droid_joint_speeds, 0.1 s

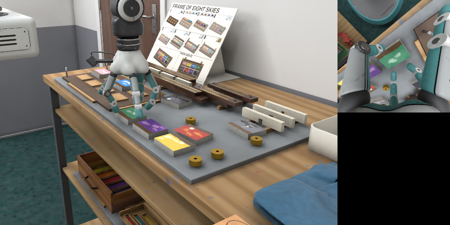R joints 9 30 137 1 13 -10, 395 -54 52, 0 0 -100, 100 0 0, 72, tips 0 -44 147, 113 -37 129, 25 36 146, -26 35 146, -113 -37 129. Torso joints 776. Base. Camera -13 -855 369, 51 78 -36, 83 -55 0

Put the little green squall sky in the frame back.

[0.00, 0.08, -0.01, 0.00, -0.07, 0.00, 0.55, 0.000, 0.000, 0.000, 0.000, 0.000, 0.000, 0.000, 0.000, 0.000, 0.000, 0.000, 0.000, 0.000, 0.000, 0.000, 0.000, 0.000, 0.000, 0.00]
